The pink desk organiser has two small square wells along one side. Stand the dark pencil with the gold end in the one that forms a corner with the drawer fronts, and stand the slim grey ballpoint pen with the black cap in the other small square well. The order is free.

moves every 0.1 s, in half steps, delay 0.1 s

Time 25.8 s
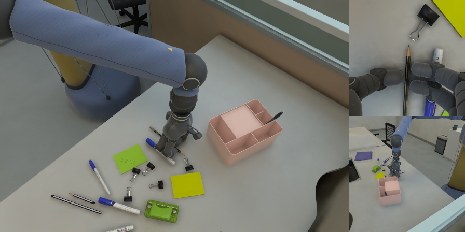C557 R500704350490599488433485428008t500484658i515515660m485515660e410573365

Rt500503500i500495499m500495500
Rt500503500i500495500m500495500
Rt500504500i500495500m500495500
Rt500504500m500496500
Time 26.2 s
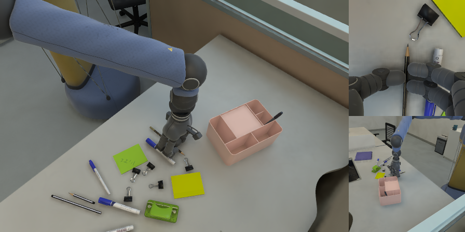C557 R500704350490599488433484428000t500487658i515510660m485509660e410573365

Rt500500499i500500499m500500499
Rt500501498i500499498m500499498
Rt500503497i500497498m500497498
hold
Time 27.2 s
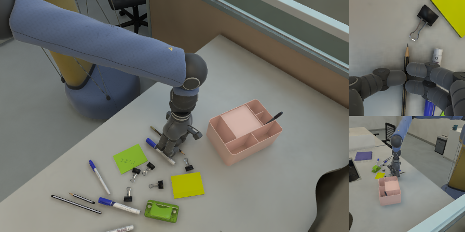C557 R501703350490599488433484428000t500487658i515509660m485509660e410573365

R506464506498498494500
R514450510494498490500
R522438514490496482500
R532430520486494476500
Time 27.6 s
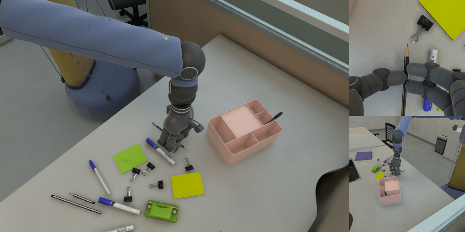C557 R504693351498599484433487427000t500487658i515509660m485509660e404570363

R540422522482492470500
R546418525480490466500
R550416525480490462500
R548418525480492462500
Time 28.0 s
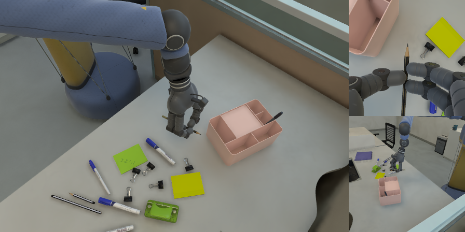C557 R515676356524592470436492424000t500487658i515509660m485509660e392568361

R548418525478492462500e454496495
R552420527478490462500e460496494
R554422527478490464500
R558428529480492466500
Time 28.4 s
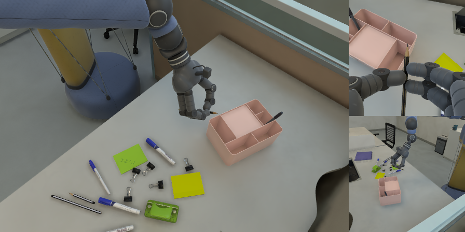C557 R528658361549576458439496421000t500487658i515509660m485509660e384567361

R566438531482492468500
R574448533482492470500
R582462535484492474500
R590472539486492478500e554502503
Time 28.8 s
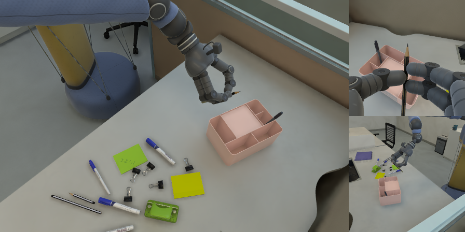C557 R545647367566558452443498418000t500487658i515509660m485509660e389568361

R594478539488494482500
R596480541488494482500
R588484539490494484500
R576486533490494486500
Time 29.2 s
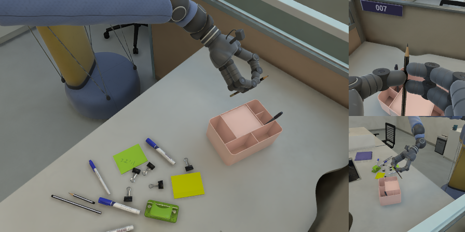C557 R566642375574546451446497416000t500487658i515509660m485509660e405569364

R558488525492494488500
R540492520494496492500
R522494512496498494500
R510496508
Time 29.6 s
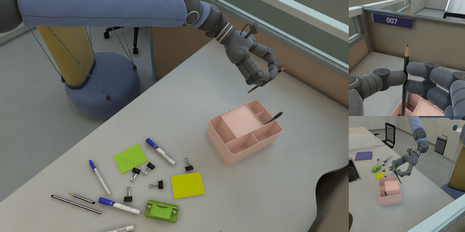C557 R576641379578539451448497415000t500487658i515509660m485509660e412570365

R502498504
hold
hold
hold
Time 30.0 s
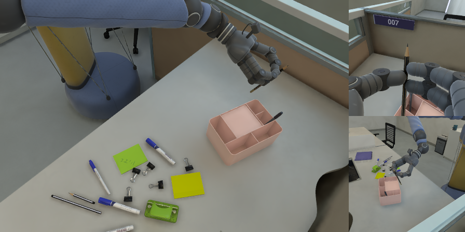C557 R576641379578538451448497415000t500487658i515509660m485509660e413570366

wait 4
R498500500498500498500
R500506500496500496500
R506518498492498490500e510506504
R510528496488498486500
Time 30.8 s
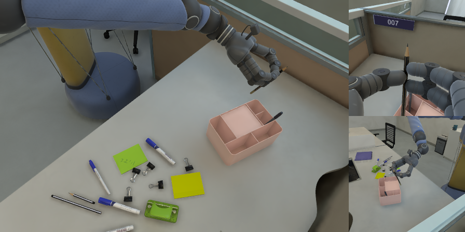C557 R577642379579536450448496415000t500487658i515509660m485509660e414570366

R510540494488500486500
R508550494490500488500e540516514
R504554498e542510513
R500556500498500496500e536514514
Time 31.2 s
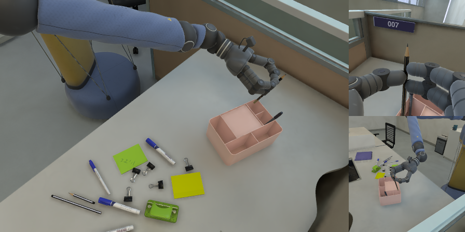C557 R579653377582525448448494415000t500487658i515509660m485509660e421573368

R498558504e534520514
R500556502e530524514
R500550502e530524512
R498544502
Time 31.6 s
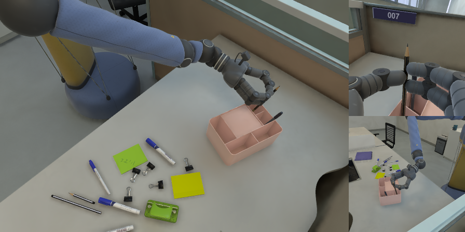C557 R580666377582524448448495415000t500487658i515509660m485509660e427577371

R500532504
R500520502
R498510502t500505497m500497499
Rt500504498i500497499m500498499
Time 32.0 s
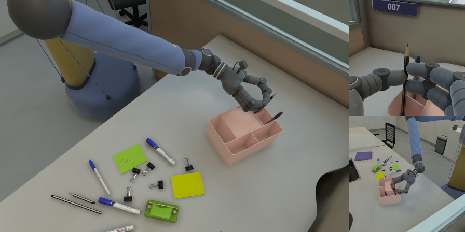C557 R580673377582524448448495415000t500487658i515509660m485509660e430579372

R498498502t500501500i500499500m500499500
Rt500499500i500501500m500501500
Rt500498500i500502500m500502500
Rt500496500i500504500m500504500
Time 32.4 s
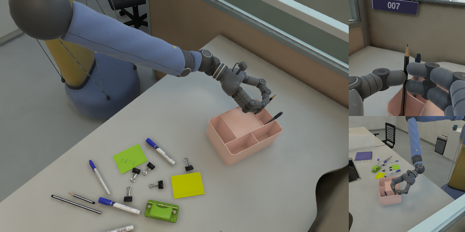C557 R580673377582524448448495415001t500486658i515509660m485509660e430579372

Rt500493500i500508500m500508500
Ri500508500m500508500
hold
Rt500499500
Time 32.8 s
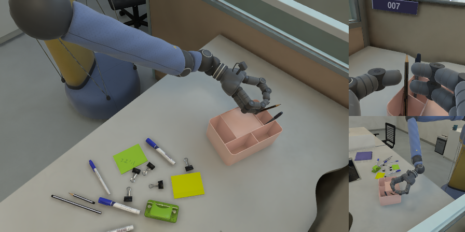C557 R580673377582524448448495415015t500480658i515517660m485517660e430579372

Ri500502500m500502500
Rm500501500
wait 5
R500494504
hold
hold
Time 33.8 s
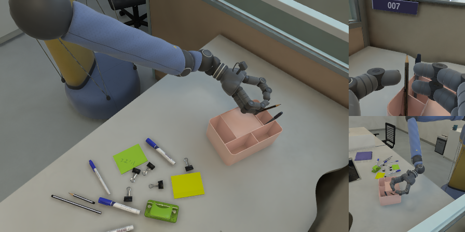C557 R580673377582524448448495415017t500479659i515519660m485519660e430579372

hold
R496496504
R492494506
R486486510
R478478514e492490494
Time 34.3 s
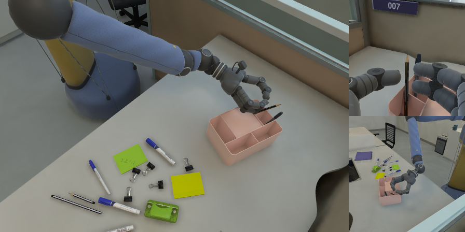C557 R579672378582524448448495415017t500479659i515519660m485519660e429579371

R468468518504500502500e472480488
R460458524508500506500
R460452526512502512500
R464446524514502516500
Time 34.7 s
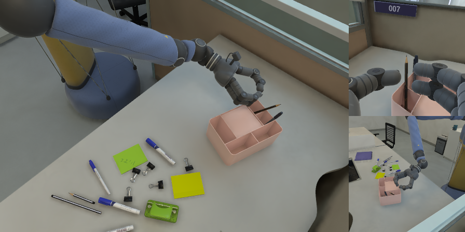C557 R571665383581531449448497415017t500479659i515519660m485519660e419574368

R468446520514500518500
R472450518514500520500
R476452516516500520500e482474492
R478454514514502520500e498466500
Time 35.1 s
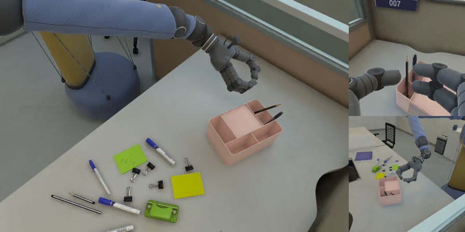C557 R565655387576546454448500414017t500479659i515519660m485519660e410569365

R480456512512502520500e506468500
R482464512512502518500
R488480508508502512500
R496486504504502506500
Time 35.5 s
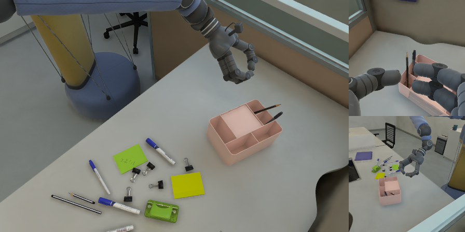C557 R561648389570557457447501415017t500479659i515519660m485519660e410564365

R498494502
hold
hold
hold
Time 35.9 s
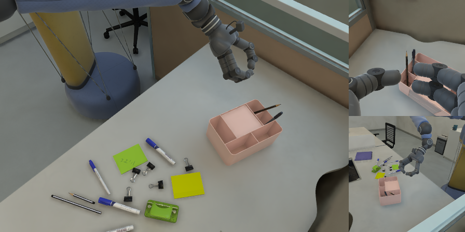C557 R561648389569559457447501415017t500479659i515519660m485519660e411564365

hold
hold
hold
hold
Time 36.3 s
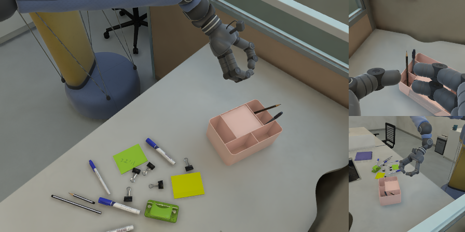C557 R561648389569559457447500415017t500479659i515519660m485519660e411563365

hold
hold
hold
hold
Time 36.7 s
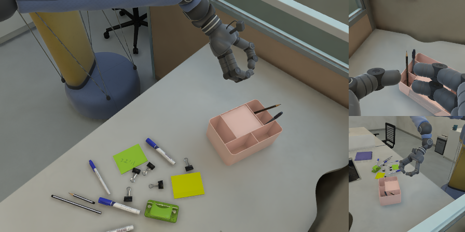C557 R561648389569559457447500415017t500479659i515519660m485519660e411563365

done
